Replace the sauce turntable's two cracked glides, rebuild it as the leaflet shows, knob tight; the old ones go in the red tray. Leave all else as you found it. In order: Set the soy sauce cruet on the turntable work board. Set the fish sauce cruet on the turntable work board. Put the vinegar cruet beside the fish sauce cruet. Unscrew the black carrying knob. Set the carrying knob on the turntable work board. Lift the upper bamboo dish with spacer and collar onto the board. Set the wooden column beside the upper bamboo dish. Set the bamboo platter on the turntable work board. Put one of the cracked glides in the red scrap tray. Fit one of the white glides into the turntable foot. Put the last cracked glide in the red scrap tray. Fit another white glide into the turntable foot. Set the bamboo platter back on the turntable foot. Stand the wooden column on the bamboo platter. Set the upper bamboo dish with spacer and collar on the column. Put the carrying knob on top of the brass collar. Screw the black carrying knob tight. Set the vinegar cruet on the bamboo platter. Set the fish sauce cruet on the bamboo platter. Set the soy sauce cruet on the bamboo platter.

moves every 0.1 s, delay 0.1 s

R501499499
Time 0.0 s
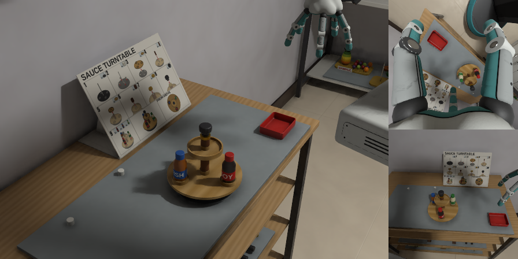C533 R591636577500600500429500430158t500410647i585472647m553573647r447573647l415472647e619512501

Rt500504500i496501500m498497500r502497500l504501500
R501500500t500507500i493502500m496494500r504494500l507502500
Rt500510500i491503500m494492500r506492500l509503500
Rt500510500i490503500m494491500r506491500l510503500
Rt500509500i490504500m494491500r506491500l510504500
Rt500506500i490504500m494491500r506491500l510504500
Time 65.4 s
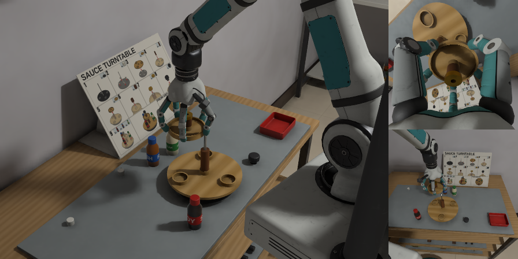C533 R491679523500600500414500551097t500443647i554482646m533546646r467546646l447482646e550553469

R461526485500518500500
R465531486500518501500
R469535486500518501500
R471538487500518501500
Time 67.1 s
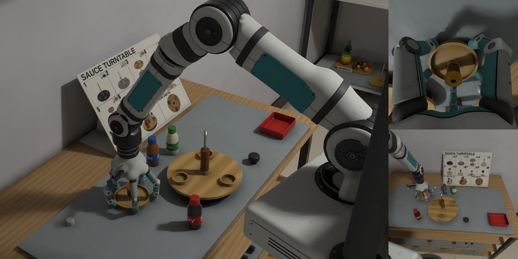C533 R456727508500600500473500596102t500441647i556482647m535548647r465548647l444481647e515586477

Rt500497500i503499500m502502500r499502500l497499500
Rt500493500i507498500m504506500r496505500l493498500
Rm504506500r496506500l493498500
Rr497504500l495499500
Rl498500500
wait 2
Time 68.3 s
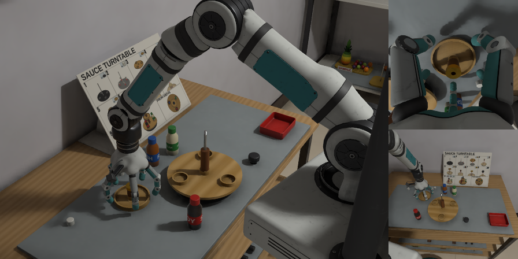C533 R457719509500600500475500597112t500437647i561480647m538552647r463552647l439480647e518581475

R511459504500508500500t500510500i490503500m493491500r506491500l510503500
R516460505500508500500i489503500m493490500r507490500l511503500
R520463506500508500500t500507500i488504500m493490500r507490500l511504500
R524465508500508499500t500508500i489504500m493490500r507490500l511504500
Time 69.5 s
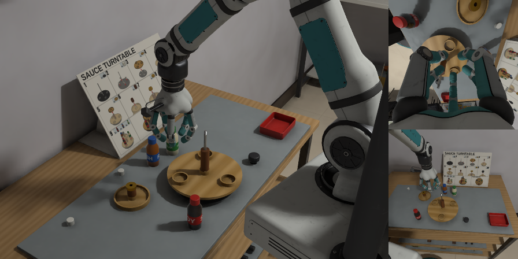C533 R491681521499600500512500599040t500472647i527491647m517523647r483523647l473491647e550553468

R539487513500508499500t500503498i492503497m495493497r505493497l508502497
R538488513500507499500t500502500i499501500m499499500r501499500l501500500
R531491511500506500500t500504499i496501499m497497499r503497499l504501499
R522494508500505500500t500507497i492503496m495493496r505493496l509503496
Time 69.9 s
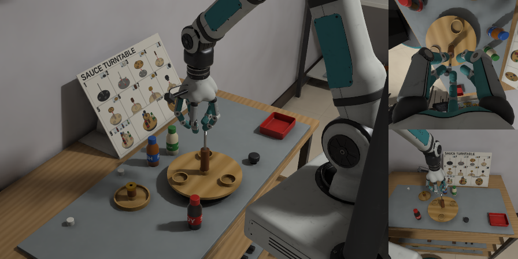C533 R506676527499600500522500597033t500474646i523493646m514520646r486519646l477492646e558549467

R511497504t500500501i502499501m501501501r499502501l499500501
hold
Rt500496502i506498503
Rm502503501
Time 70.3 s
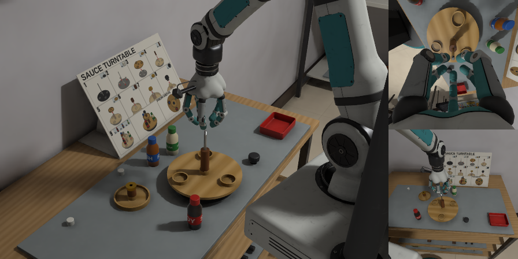C533 R508675528499600500524500597034t500474647i524492646m515520646r486520646l477493646e559549467

R502500500
R502508500
R502517500
R501528500
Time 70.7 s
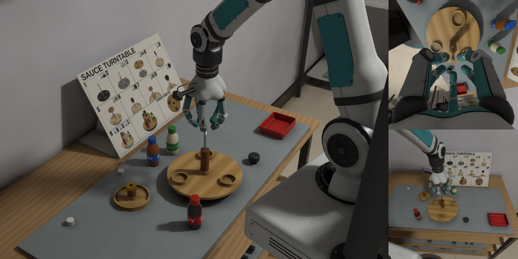C533 R509679528500600500524500597036t500474646i524492646m516521646r485521647l476492647e558550469

R501535500
R501539499
R502537499
R502528500
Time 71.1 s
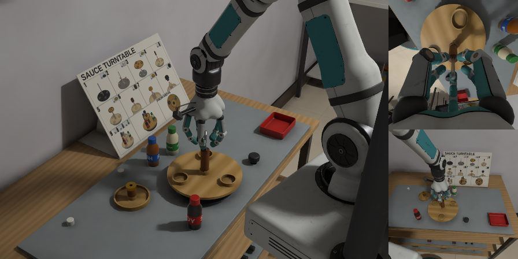C533 R509696528500600500524500597036t500474646i524492646m516521647r485521647l476492647e551556477

R501518500t500502500i499500500m499499500r501498500l502501500
R501509500t500505500i495501500m497496500r503496500l505502500
R501504500
Rt500505500i495502500m497496500r503495500l505502500
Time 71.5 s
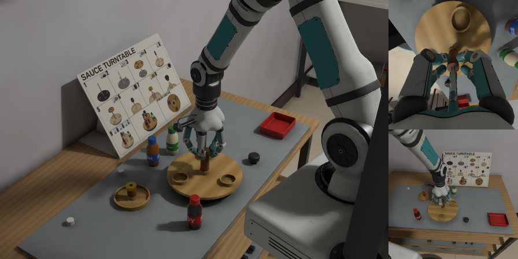C533 R509701528500600500524500597029t500478647i521493647m514519647r487518647l479494647e549558479

R501500499500500499500t500505500i495502500m497496500r503495500l506502500
Rt500505500i495502500m497496500r503495500
R501499500500500500500t500505500i499500500m497496500r504495500l501500500
Rt500503499i495501498m497496498r503496498l506501497
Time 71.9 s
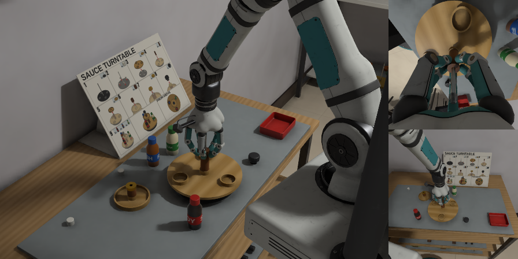C533 R509701528500600500524500597021t500482647i519494648m512516647r489515648l482495648e549558479

R501498500t500508495i487504493m493490493r508489492l514504492
R501490500t500514492i479506488m488484488r512484487l521506487
R501479499t500515491i478507486m487483487r513483486l523507486
R502469499l522507486
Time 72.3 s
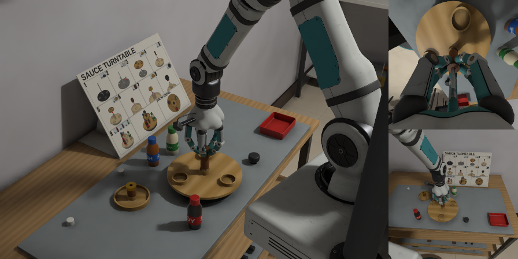C533 R509697528500600500524500597018t500482647i518495647m511514646r490513646l483495647e551556477

R501464500m488485488
R501461500i479506487l521505487
R501461500
R501461500
